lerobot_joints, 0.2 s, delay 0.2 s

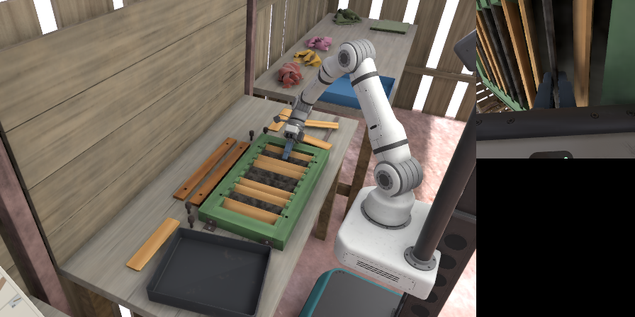R joints 31 38 109 37 68 -61, 485 -108 839, -7 69 -72, 6 -72 -69, 7. Torso joints 426. Base. Camera 13 1078 1733, 41 -70 -58, -86 -52 2
{"j1.pos": 30.8, "j2.pos": 37.9, "j3.pos": 108.6, "j4.pos": 37.0, "j5.pos": 67.7, "j6.pos": -60.8, "grip.pos": 7, "t1.pos": 426.4, "forward.pos": 0.0, "left.pos": 0.0, "turn_left.pos": 0.0}

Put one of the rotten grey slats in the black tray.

{"j1.pos": 32.0, "j2.pos": 37.6, "j3.pos": 107.0, "j4.pos": 36.0, "j5.pos": 70.2, "j6.pos": -60.3, "grip.pos": 0, "t1.pos": 426.4, "forward.pos": 0.0, "left.pos": 0.0, "turn_left.pos": 0.0}
